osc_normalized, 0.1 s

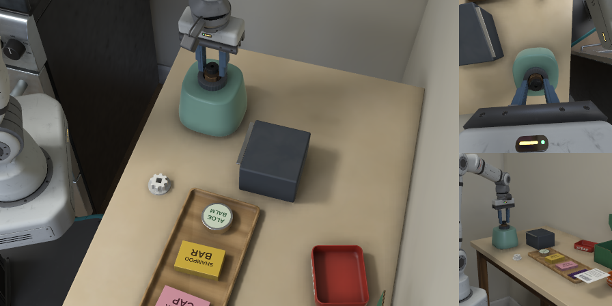R 494 12 140, 0 0 -100, -86 51 0, 32. Camera 347 -834 1077, 12 56 -82, 98 -20 0

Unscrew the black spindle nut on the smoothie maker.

[0.000, 0.000, 0.000, 0.000, 0.000, 0.000, 1.00]
